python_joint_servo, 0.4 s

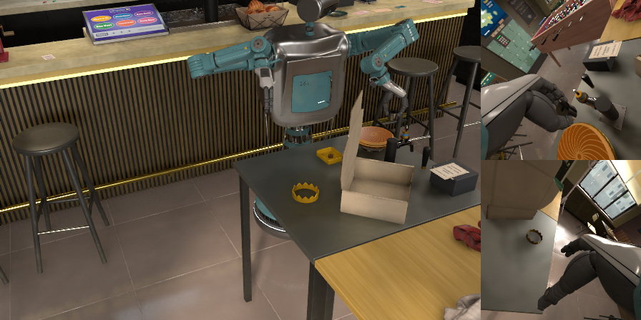R joints 111 78 -72 135 77 -96 67, 426 -330 271, 0 0 -100, 97 -26 0, 96, tips 15 -12 123, 21 106 124, 4 106 125. L joints 126 18 -114 92 86 -99 131, 554 161 202, 0 -1 -100, -44 -90 1, 27, tips 15 -25 124, 24 -66 125, 5 -67 125. Torso joints 245. Base. Camera 1997 -938 997, -83 26 -50, 31 95 -3
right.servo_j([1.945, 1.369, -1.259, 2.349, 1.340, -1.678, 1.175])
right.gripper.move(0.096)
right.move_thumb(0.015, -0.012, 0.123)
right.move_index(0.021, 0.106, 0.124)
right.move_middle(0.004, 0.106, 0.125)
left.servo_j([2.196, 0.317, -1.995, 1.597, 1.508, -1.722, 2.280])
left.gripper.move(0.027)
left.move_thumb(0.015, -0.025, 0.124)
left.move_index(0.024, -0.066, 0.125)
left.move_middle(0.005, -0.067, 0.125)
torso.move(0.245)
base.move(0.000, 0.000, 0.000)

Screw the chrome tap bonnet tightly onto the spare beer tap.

right.servo_j([1.946, 1.369, -1.258, 2.350, 1.341, -1.679, 1.175])
left.servo_j([2.098, 0.281, -2.027, 1.318, 1.452, -1.681, 2.157])
left.gripper.move(0.012)
left.move_thumb(0.015, -0.045, 0.119)
left.move_index(0.022, -0.055, 0.122)
left.move_middle(0.005, -0.057, 0.121)
